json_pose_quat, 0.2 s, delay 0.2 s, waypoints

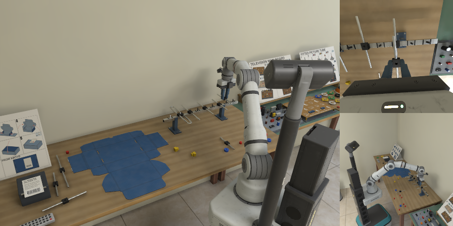R 532 -458 179, 0 1 -100, -30 -95 -1, 21. Base. Camera -329 1009 1003, 58 -65 -49, -74 -68 2
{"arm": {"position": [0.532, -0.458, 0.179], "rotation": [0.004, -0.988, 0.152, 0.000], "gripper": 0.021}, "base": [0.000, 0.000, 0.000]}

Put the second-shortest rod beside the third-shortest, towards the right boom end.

{"arm": {"position": [0.548, -0.505, 0.176], "rotation": [0.002, -0.993, 0.116, -0.002], "gripper": 0.010}}
